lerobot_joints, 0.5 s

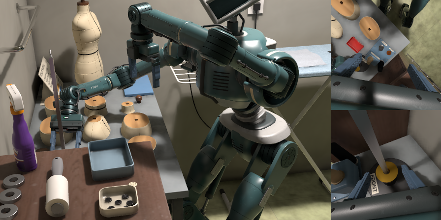R joints 45 44 -42 84 -93 55 -38, 598 -198 94, 45 63 -63, 81 -58 0, 74. L joints 122 9 -89 89 -57 97 -93, 364 -36 346, -1 0 -100, -8 100 0, 110. Torso joints 309. Base. Camera 1068 1133 872, -50 -75 -42, -82 56 -3
{"right_j1.pos": 45.5, "right_j2.pos": 44.5, "right_j3.pos": -42.4, "right_j4.pos": 84.0, "right_j5.pos": -93.0, "right_j6.pos": 54.9, "right_j7.pos": -37.7, "right_grip.pos": 67, "left_j1.pos": 122.3, "left_j2.pos": 8.7, "left_j3.pos": -88.6, "left_j4.pos": 88.8, "left_j5.pos": -57.2, "left_j6.pos": 96.5, "left_j7.pos": -93.1, "left_grip.pos": 100, "t1.pos": 308.7, "forward.pos": 0.0, "left.pos": 0.0, "turn_left.pos": 0.0}

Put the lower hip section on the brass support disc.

{"right_j1.pos": 52.1, "right_j2.pos": 42.1, "right_j3.pos": -44.1, "right_j4.pos": 77.6, "right_j5.pos": -91.0, "right_j6.pos": 64.2, "right_j7.pos": -42.9, "right_grip.pos": 100, "left_j1.pos": 116.5, "left_j2.pos": 6.8, "left_j3.pos": -94.7, "left_j4.pos": 80.1, "left_j5.pos": -59.8, "left_j6.pos": 92.4, "left_j7.pos": -84.4, "left_grip.pos": 100, "t1.pos": 308.7, "forward.pos": 0.0, "left.pos": 0.0, "turn_left.pos": 0.0}
